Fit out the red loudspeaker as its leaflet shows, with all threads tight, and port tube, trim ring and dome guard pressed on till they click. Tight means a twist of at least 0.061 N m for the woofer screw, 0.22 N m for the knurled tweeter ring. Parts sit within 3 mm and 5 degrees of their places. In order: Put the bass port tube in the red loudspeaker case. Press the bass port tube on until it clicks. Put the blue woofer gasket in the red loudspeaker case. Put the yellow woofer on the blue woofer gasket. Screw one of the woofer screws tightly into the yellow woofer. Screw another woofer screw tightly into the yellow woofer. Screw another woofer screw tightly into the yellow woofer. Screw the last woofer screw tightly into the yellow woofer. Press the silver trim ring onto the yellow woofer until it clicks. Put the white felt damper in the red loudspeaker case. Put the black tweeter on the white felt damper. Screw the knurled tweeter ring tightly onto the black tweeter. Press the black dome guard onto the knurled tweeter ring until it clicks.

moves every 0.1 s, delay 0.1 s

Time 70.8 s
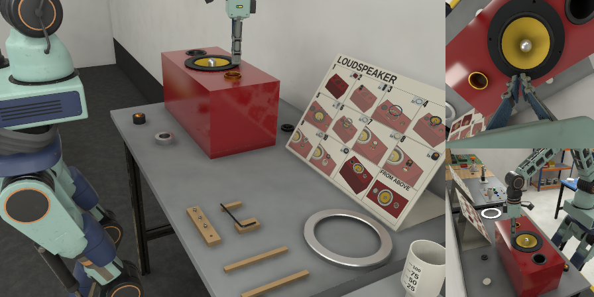C528 R510581550499600500502500600006e447467510

R500501499500558499500
R500501499499558500500
R500501499499558500500
R500501499499558500500
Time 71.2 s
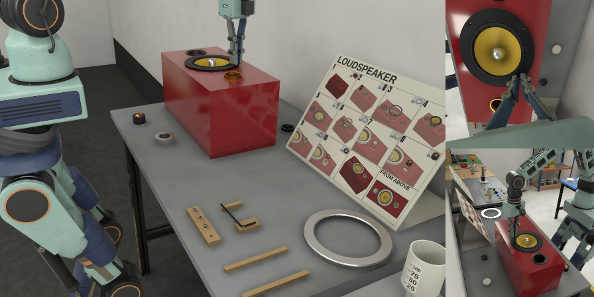C528 R510581550499600500578501562006e443468516

R500501499500558500500
R500501499500553500500
R500501499499534499500
hold
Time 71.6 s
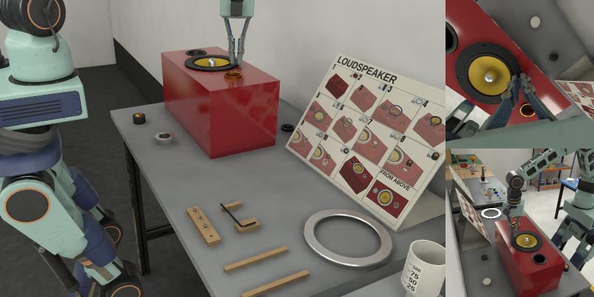C528 R510581550499600501598502482006e439469521

hold
hold
R500501499500500501514
R500501499500500501509
